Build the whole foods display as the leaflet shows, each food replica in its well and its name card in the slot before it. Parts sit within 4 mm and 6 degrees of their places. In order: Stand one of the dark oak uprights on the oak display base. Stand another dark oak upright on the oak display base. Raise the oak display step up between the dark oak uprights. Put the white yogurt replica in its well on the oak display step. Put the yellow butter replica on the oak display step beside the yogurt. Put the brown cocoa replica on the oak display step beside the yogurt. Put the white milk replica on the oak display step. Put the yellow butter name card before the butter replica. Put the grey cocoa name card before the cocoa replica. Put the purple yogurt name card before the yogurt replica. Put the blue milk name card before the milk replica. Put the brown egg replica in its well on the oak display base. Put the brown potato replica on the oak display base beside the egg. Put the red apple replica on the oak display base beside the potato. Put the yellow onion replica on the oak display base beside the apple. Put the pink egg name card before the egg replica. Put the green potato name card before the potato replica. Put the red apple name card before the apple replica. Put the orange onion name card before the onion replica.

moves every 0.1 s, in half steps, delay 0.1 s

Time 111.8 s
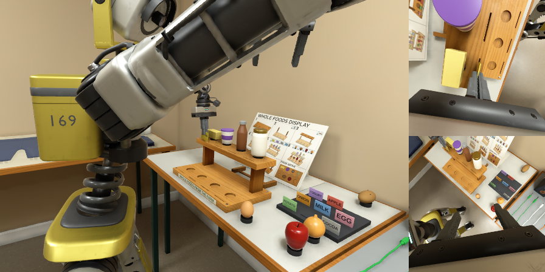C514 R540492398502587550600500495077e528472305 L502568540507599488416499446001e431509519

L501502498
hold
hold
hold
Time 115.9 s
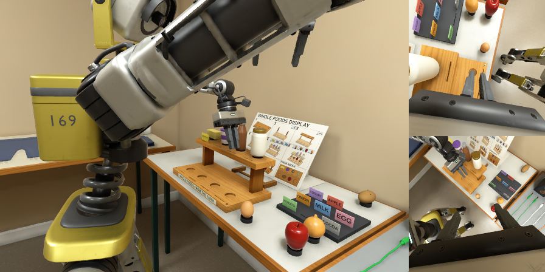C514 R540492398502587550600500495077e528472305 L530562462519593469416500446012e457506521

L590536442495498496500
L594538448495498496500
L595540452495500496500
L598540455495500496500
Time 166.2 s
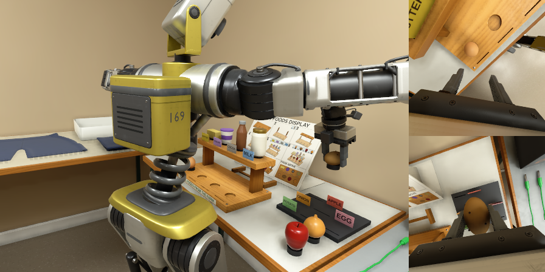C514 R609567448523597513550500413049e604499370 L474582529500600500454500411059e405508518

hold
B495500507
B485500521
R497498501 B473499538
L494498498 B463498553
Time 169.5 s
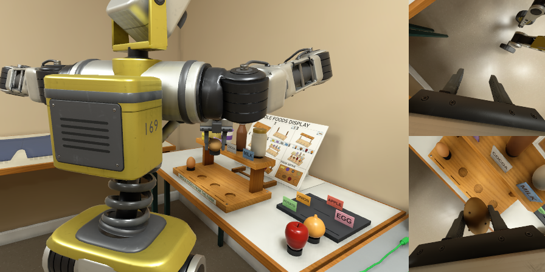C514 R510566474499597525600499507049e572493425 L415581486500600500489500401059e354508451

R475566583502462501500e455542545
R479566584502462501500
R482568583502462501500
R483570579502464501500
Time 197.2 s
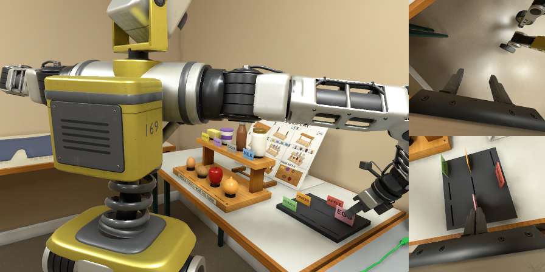C514 R614600429469582548584500554001e593512359 L415581486500600500489500401059e354508451

R422456515
R404464517498500499500
R394468520
R392472519498500499500
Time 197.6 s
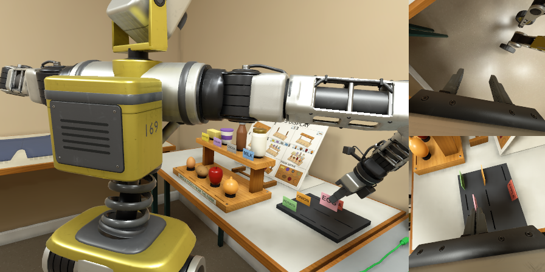C514 R599591431469582548584500554001e590510348 L415581486500600500489500401059e354508451

R390476519498500499500
R390478521498500499500
R390478521
R390478519497500501500
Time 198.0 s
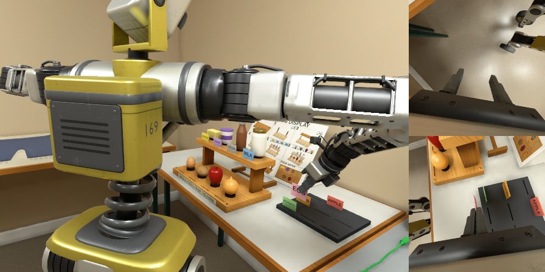C514 R576585435471583547584499554001e588508345 L415581486500600500489500401059e354508451

R392478521
R393480524496500499500
R393482528
R396484538e522516589
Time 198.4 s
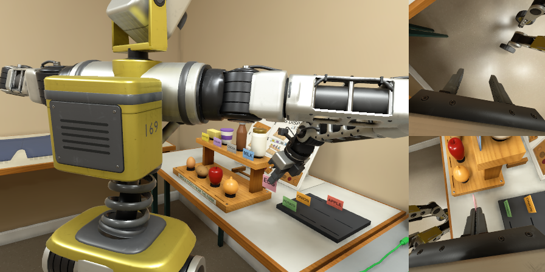C514 R553580440471584545584500555001e591509351 L415581486500600500489500401059e354508451

R400488546498502499500e518516611
R403494553e508516633
R407500561498500499500
R412502570498500499500
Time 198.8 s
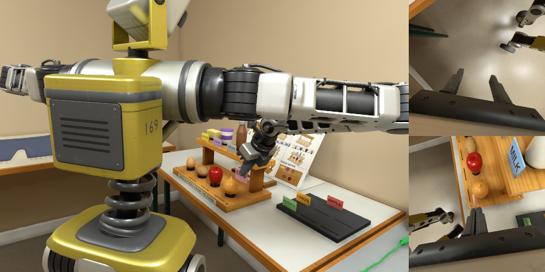C514 R531578449472585544584499554001e594513373 L415581486500600500489500401059e354508451

R418506576
R424510583498502499500
R431514587e448514617
R437516589498500499500
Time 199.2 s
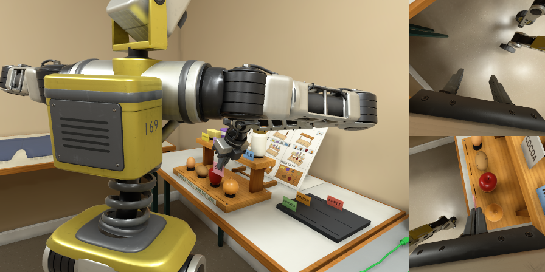C514 R514579465473586543584499554001e588518402 L415581486500600500489500401059e354508451

R440516591498500499500
R440518593498500499500
R440518593498500499500
R440520593498500499500
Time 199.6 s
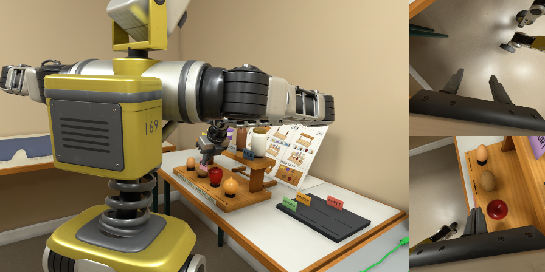C514 R501583484474587542584500554001e574521423 L415581486500600500489500401059e354508451

R440520593498498499500e413508566
R440524591
R443526590501500498500
R448534583
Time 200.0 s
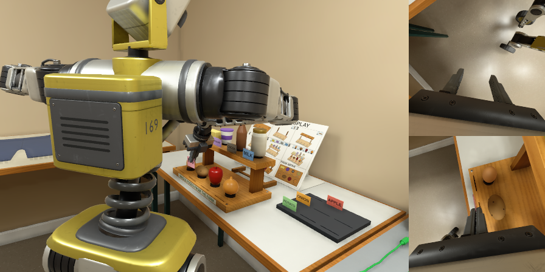C514 R487587504474588540584500554001e556523437 L415581486500600500489500401059e354507451

R460540566500500500500
R477544545
R492530522
hold
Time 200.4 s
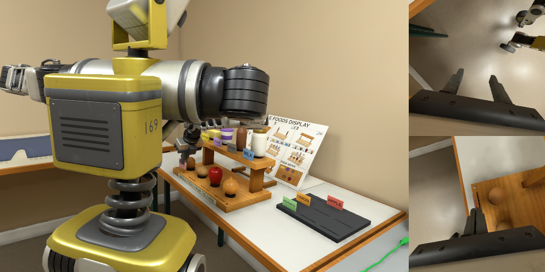C514 R478595517474589539584500554001e537529443 L415581486500600500489500401059e354507451

hold
hold
hold
hold
R504508501
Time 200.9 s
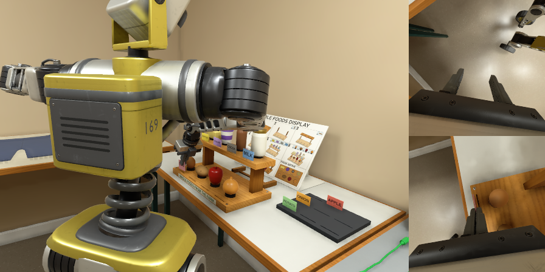C514 R478597518474588540584500554001e536530443 L415581486500600500489500401059e354507451

R507516505
R503516503
R499510502
R496504505
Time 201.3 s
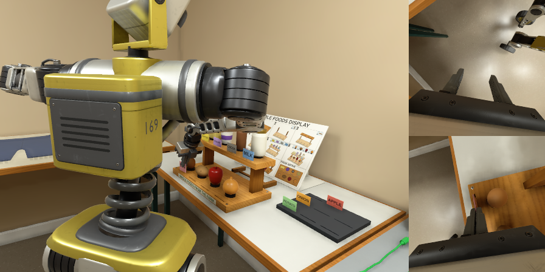C514 R479599519474588540584500554001e536531443 L415581486500600500489500401059e354507451

R496502509
R496500511
R496500509
R496500509
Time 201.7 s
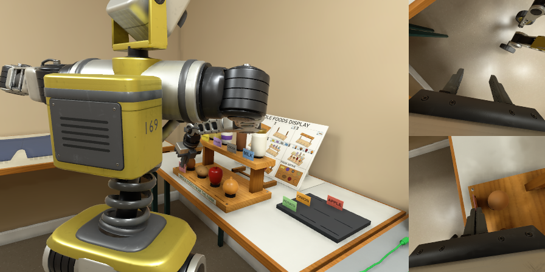C514 R478600521474588539584500554001e533531443 L415581486500600500489500401059e354507451

R496500509
R498502506
hold
hold
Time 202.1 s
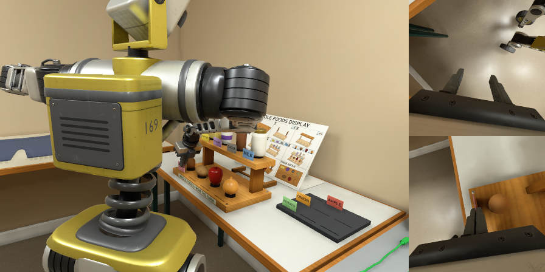C514 R477600522474588539584500554001e531531443 L415581486500600500489500401059e354507451

R500502500
hold
hold
R499502504
R498506506503500499500
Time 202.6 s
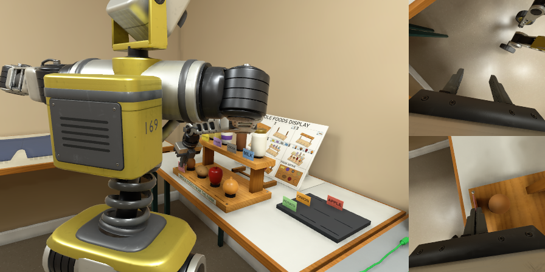C514 R477600522474588540584500554001e531532443 L415581486500600500489500401059e354507451

R499508504509500504500
R502510501514500507500
R503512499515500510500
R503510499512500509500
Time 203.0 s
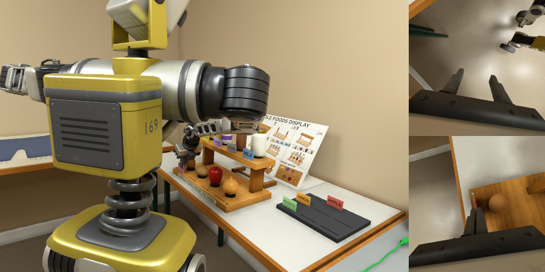C514 R477601522472585544584499554001e533533442 L415581486500600500489500401059e354507451

R502506501507500505500
hold
hold
R501504503502500501511
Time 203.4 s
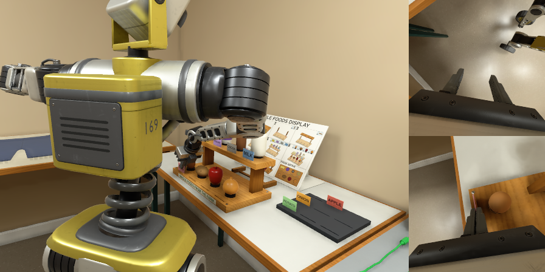C514 R477602522469582548584500554001e536534441 L415581486500600500489500401059e354507451

hold
hold
R498500499500500500500
hold
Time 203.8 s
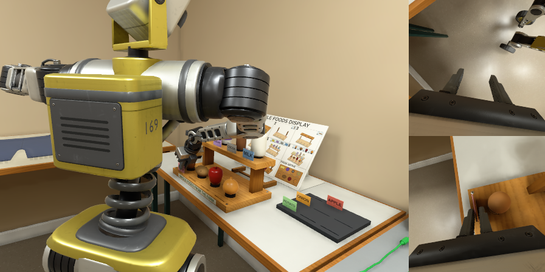C514 R477603522469582549584500554012e536535441 L415581486500600500489500401059e354508451

hold
hold
R507480488
R515460476
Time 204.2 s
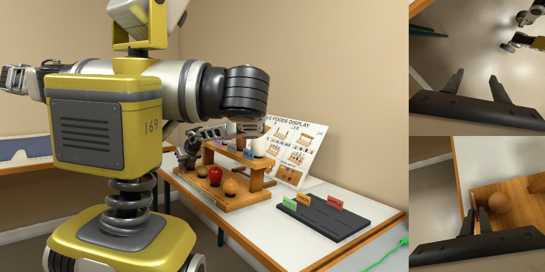C514 R477602522469582549584500554012e536535441 L415581486500600500489500401059e354507451

R521452467
R523458462
R530462443498500499500
R538464422496500499500
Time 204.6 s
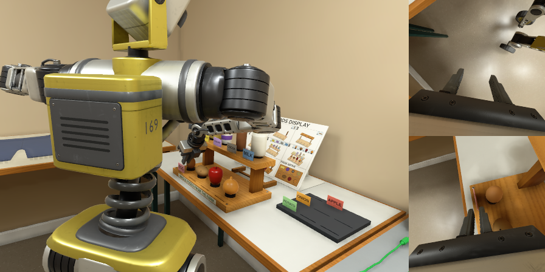C514 R482593514469582549584500554012e547530439 L415581486500600500489500401059e354507451

R543466409493500495500e578472463
R545470404491500495500e572468461
R545472404491500495500e567470457
R547474402491500496500e563476451
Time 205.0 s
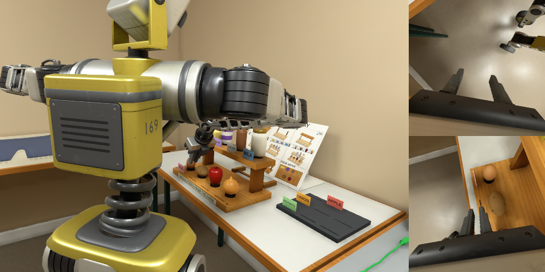C514 R491586495472584546584499554012e563524432 L415581486500600500489500401059e354508451

R549476403491500495500e560474448
R551476404491500495500
R556480408489498494500
R565484411489498494500
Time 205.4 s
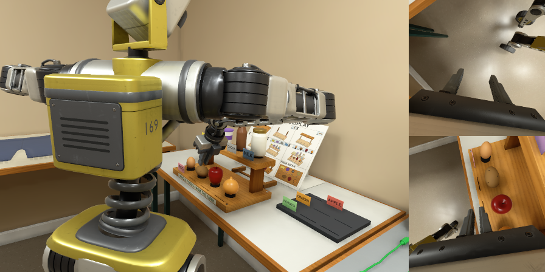C514 R502580474475588541584499554012e577519420 L415581486500600500489500401059e354508451

R577488420491500495500
R584494429491500496500
R593502441491500496500
R599508452491500495500e533476399
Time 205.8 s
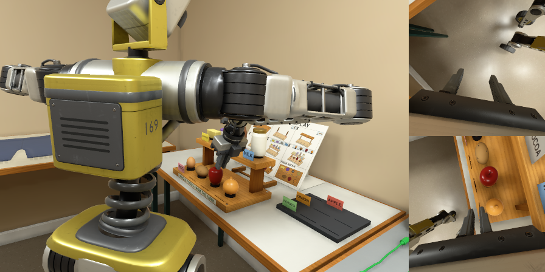C514 R518578458477591535584500554012e588515402 L415581486500600500489500401059e354508451

R605512465491500495500
R607516476491500495500
R609522483491500495500
R609526489491500495500
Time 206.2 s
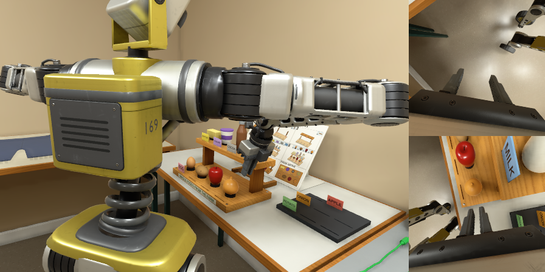C514 R540581451481593530584500554012e594511382 L415581486500600500489500401059e354508451

R607526493491500495500
R607530493492500493500
R605534494492500493500
R599540497493500495500
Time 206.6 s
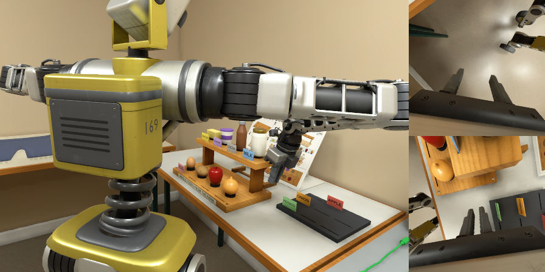C514 R563587450485596525584500554012e594511372 L415581486500600500489500401059e354508451

R581548500
R557552502
R529536502
hold
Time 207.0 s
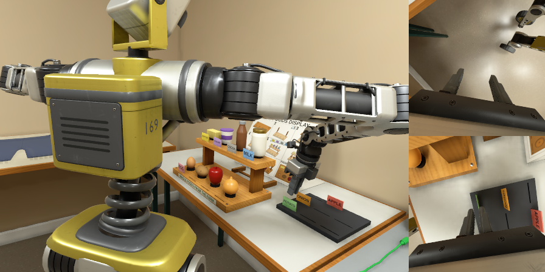C514 R579597450486596522584500554012e594513372 L415581486500600500489500401059e354508451

hold
hold
hold
R496518505498500499510
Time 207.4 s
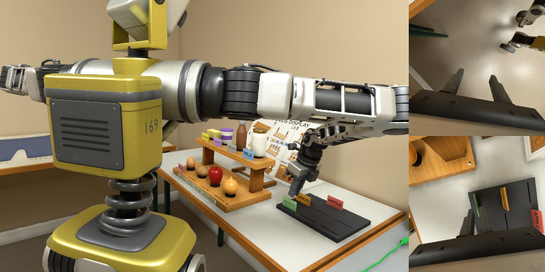C514 R579597450486596522584500554012e594513373 L415581486500600500489500401059e354508451

R493536508
R492544510e499508532
R495540509
R497522507
